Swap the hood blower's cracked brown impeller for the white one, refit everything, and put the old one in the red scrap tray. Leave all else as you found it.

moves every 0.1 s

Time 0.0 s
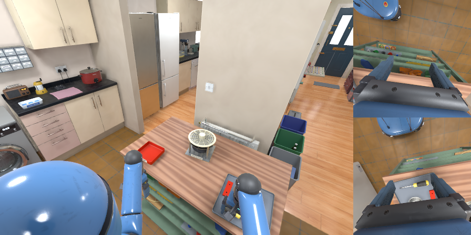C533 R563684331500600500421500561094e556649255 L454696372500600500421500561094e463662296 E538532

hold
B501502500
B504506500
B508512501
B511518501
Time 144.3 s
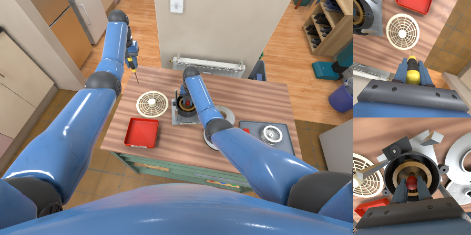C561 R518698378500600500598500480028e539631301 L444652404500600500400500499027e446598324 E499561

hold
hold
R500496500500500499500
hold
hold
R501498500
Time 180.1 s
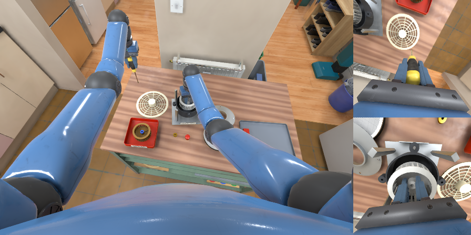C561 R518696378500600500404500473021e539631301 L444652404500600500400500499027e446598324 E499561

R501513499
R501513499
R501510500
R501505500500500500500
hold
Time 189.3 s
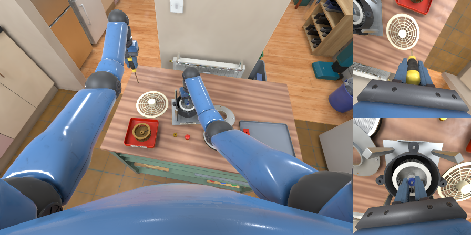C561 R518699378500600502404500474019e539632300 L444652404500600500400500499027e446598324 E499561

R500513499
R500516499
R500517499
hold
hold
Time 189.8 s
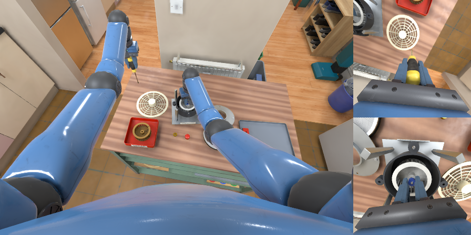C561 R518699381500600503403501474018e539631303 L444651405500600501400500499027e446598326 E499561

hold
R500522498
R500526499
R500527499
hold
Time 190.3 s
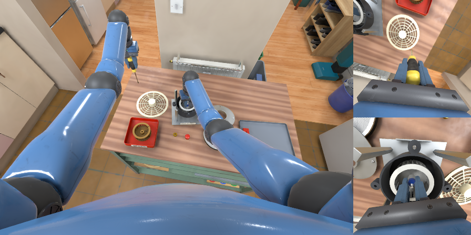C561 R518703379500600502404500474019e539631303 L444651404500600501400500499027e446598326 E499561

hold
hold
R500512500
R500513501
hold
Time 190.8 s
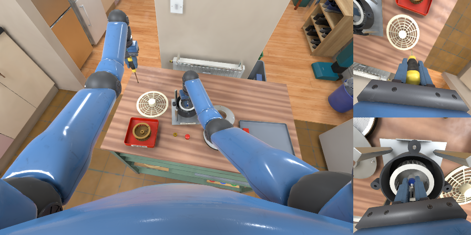C561 R517703380500600502404500474018e539631304 L444651405500600501400500499027e446598326 E499561

hold
R500516501
R500517501
hold
hold
hold
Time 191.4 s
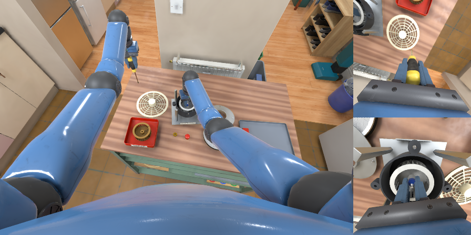C561 R517703380500600503404500474018e538630305 L444651405500600501400500499027e446598326 E499561

R501520500
R501521500
hold
hold
hold
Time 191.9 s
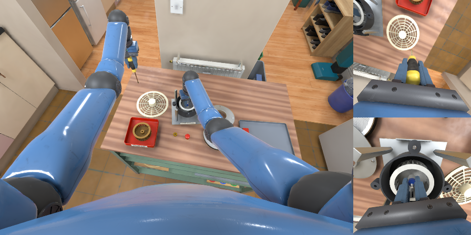C561 R518703381500600503404501473018e539630305 L444651405500600501400500499027e446598327 E499561

R500511500
R500501500
R500490500
R500478500
R500472500
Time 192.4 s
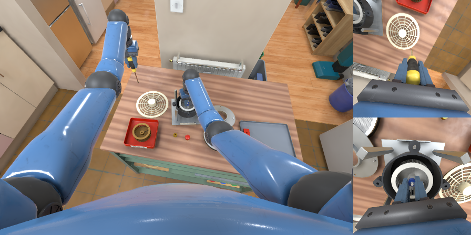C561 R518699377500600501404500474018e539632299 L444652403500600500400500499027e446598323 E499561

R500475499
R500486499
hold
hold
hold
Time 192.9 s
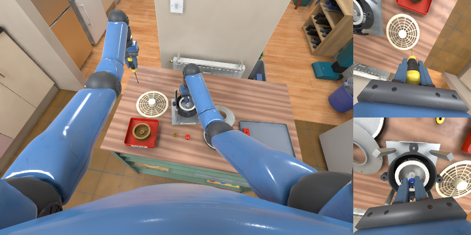C561 R518693378500600502404500474018e539632300 L444652404500600500400500499027e446598324 E499561

hold
hold
R500499498
hold
hold
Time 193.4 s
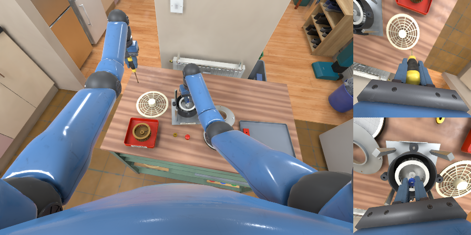C561 R518692378500600502404500474018e539632300 L444652404500600500400500499027e446598324 E499561

hold
R500508499
R500516499
R500517499
R500515499
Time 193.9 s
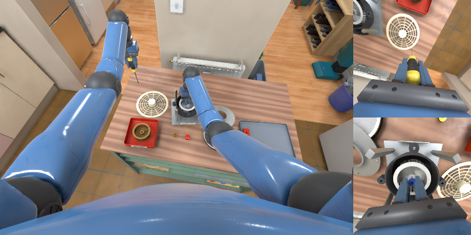C561 R518697378500600502404500474018e539632300 L444652404500600500400500499027e446598324 E499561

R501517498
R501514498
R501509498
hold
R500500499
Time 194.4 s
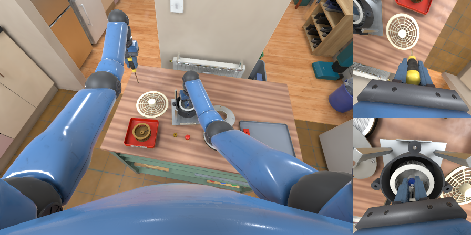C561 R518703378500600502404500474018e539632300 L444652404500600500400500499027e446598324 E499561

hold
hold
R500502499
R500503499
R500503499
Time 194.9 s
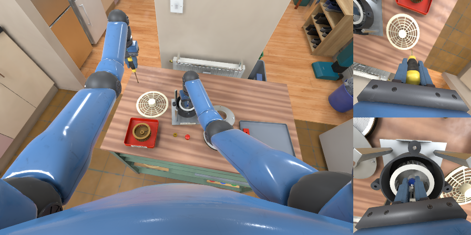C561 R518703378500600502404500474018e539632301 L444652404500600500400500499027e446598324 E499561

hold
hold
R500502499499500500515
R500500499
hold
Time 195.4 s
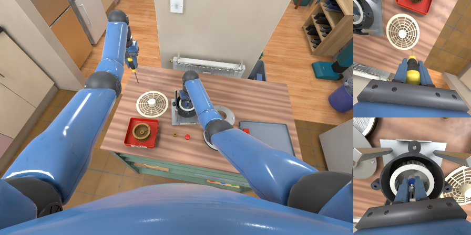C561 R518703378500600501404500474018e539631301 L444652404500600500400500499027e446598324 E499561

hold
hold
hold
hold
hold
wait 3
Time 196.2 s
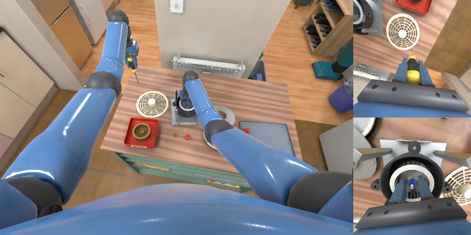C561 R518703378500600501404500474033e539631301 L444652404500600500400500499027e446598324 E499561

hold
hold
R501488500
R500476500
R499469498500499500500
R497467493500498500503
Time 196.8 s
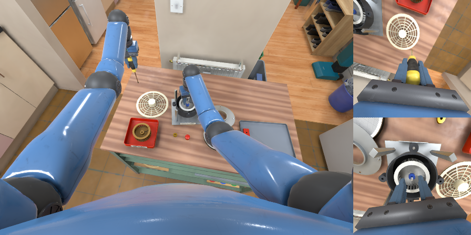C561 R518694378500600502404500473033e539632300 L444652404500600500400500499027e446598324 E499561

R492468482500496500500
R487472470499494500500
R483482460499494500500
R481493456499494500500
R481505455499494500500
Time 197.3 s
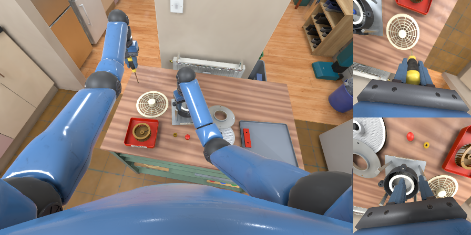C561 R509682359499600502407500463036e538641287 L444652404500600500400500499027e446598324 E499561

R481515457499494500500
R482524461499494500500
R485530466499494500500
R488536472499494500500
R491538478499494500500
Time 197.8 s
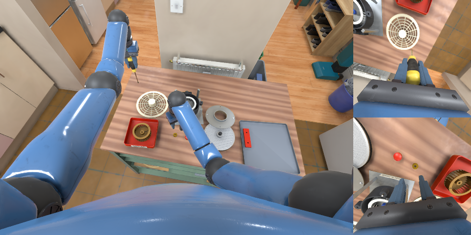C561 R501698340500600500412500452036e539649271 L444652404500600500400500499027e446598324 E499561

R494530485500496500500
R497520492500498500500
R498510497
R499502499500499500500
R500499500
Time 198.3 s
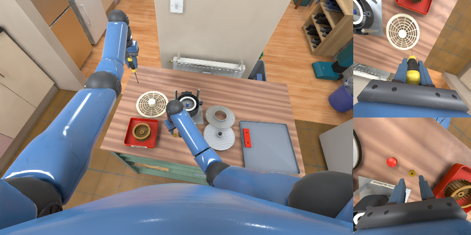C561 R499706337500600500414500449036e540650268 L444652404500600500400500499027e446598324 E499561

hold
R500501500
R500512500
R500523500
R500525500
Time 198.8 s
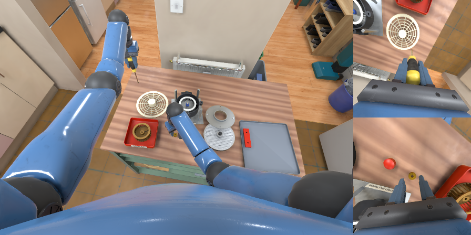C561 R499713337500600500414500449036e540650268 L444652404500600500400500499027e446598324 E499561

R500521500
R500519500
R500516500
R500509500
hold
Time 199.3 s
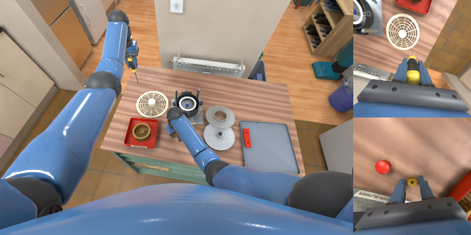C561 R499721337500600500414500449036e539649269 L444652404500600500400500499027e446598324 E499561

hold
R500499499500500500464
hold
hold
hold
hold
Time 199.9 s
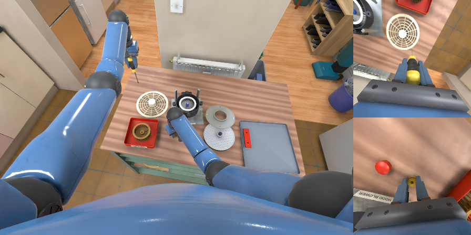C561 R499721337500600500414500449022e539649269 L444652404500600500400500499027e446598324 E499561

hold
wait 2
R501486500500501500500
R502471503500502500500
R504461509500503500500
R507456516500505500500
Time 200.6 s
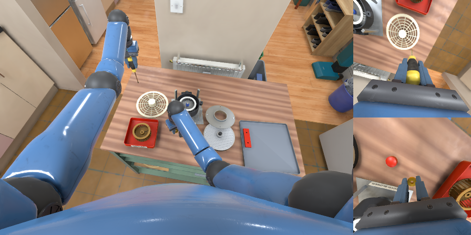C561 R501707340500600500412500452022e540649269 L444652404500600500400500499027e446598324 E499561

R509455521500505500500
R511457525500505500500
R513460529500505500500
R514463532500505499500
R515467535500505499500
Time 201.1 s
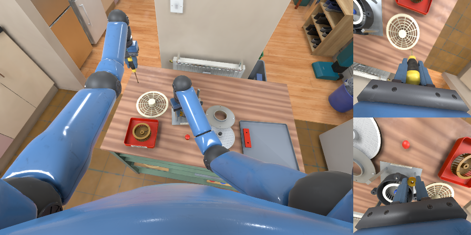C561 R507685356500600500408500461022e538644281 L444652404500600500400500499027e446598324 E499561

R517473537500505500500
R518486539500505500500
R518501539500505500500
R515519533500505500500
R511531525501505500500
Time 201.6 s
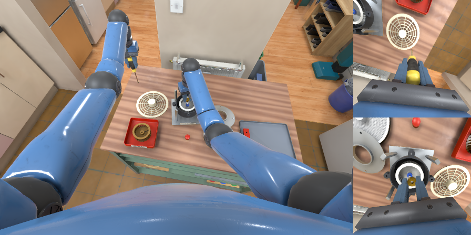C561 R516686375500600499404500470022e538633298 L444652404500600500400500499027e446598324 E499561

R506529515501504500500
R503520507
R501510501501501500500
hold
hold
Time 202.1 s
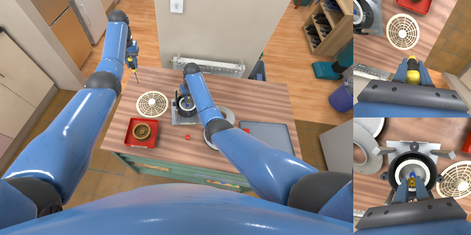C561 R518693379500600500404500474022e539631301 L444652404500600500400500499027e446598324 E499561

R499500500
hold
hold
R500506500
R499512499
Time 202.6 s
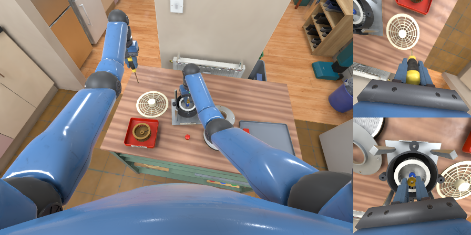C561 R518695379500600500404500473022e539631302 L444652404500600500400500499027e446598324 E499561

R499513499
R500512499
R500511500
R500509500
R500505500
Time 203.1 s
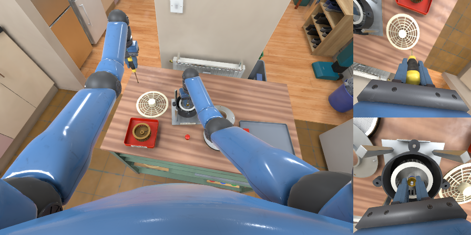C561 R517701379500600500404500473022e539630303 L444652404500600500400500499027e446598324 E499561

hold
hold
hold
R500501500500500500514
R500500500
hold
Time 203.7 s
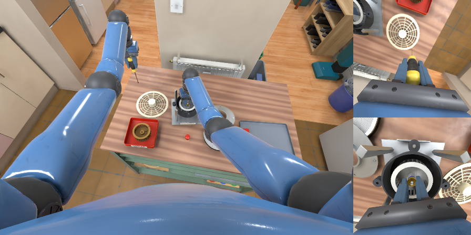C561 R517701379500600500404500473028e539630303 L444652404500600500400500499027e446598324 E499561

hold
hold
hold
hold
hold
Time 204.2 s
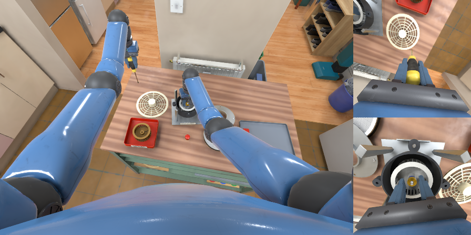C561 R517701379500600500404500473036e539630302 L444652404500600500400500499027e446598324 E499561

R500487499
R500475499500499500505
R500469494500495500500
R500470485500491500500
R500478470500488500500
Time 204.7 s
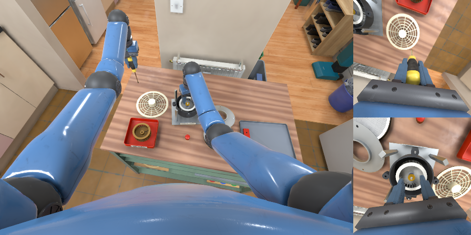C561 R518689375500600500406500467041e539634298 L444652404500600500400500499027e446598324 E499561

R500488457500486500500
R500500450499484500500
R500510449499483500500
R499518451499484500500
R500523454500484500500
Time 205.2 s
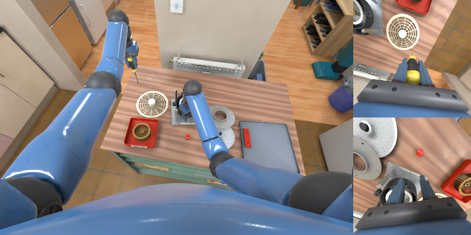C561 R517691348500600500421500438041e543647276 L444652404500600500400500499027e446598324 E499561

R500529459500484500500
R500532464499485499500
R500528474499488500500
R500521485500492500500
R500511493500496500500
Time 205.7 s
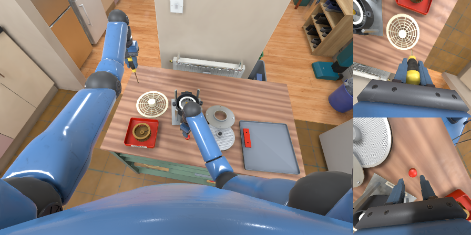C561 R517705333500600500437500422041e548653260 L444652404500600500400500499027e446598324 E499561

R500504498
hold
hold
R499511500
R499523500
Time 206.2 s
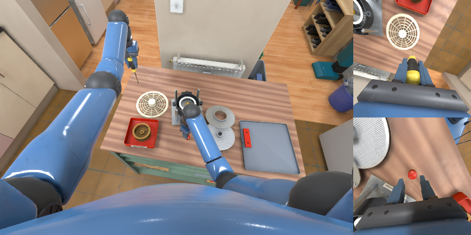C561 R517710333500600500437500422041e548653260 L444652404500600500400500499027e446598324 E499561

R500525499
R500522499
R500519500
R500516500
R500509500
